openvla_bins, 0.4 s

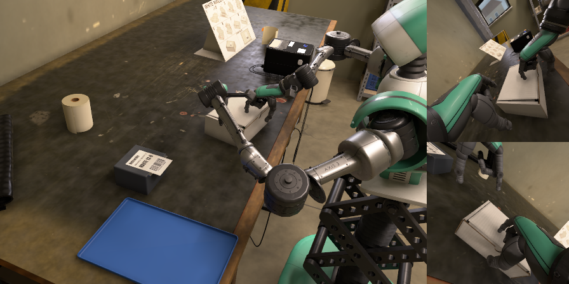R 157 -98 1267, -21 75 63, -88 -42 20, 40, tips 15 10 124, 15 87 125, 6 43 73, -10 41 65, -22 39 59. L 27 -108 1168, 5 55 83, -4 83 -55, 61, tips 15 5 124, 15 -98 126, 6 -44 74, -10 -40 66, -22 -39 60. Base. Camera 748, 5 -81 -59

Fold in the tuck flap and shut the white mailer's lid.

129 135 132 128 128 128 102 128 128 128 128 126 128 128 128 128 128 127 129 128 128 129 124 125 130 101 134 148 161 128 128 128 128 128 128 128 128 128 128 128 128 128 128 128 128 128 128
